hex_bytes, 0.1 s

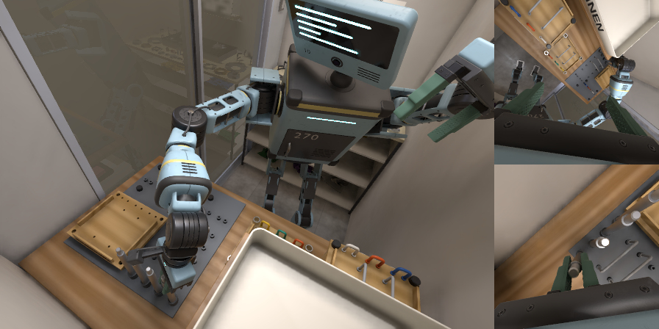R -139 622 197, -29 94 -19, -55 0 84, 17. L 323 198 332, -43 90 0, -89 -42 -17, 110. Base. Camera 780, 7 70 71, 100 -10 0

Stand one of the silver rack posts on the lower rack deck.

79A82C74A81E8027B6FFF800800800800800800000800800800
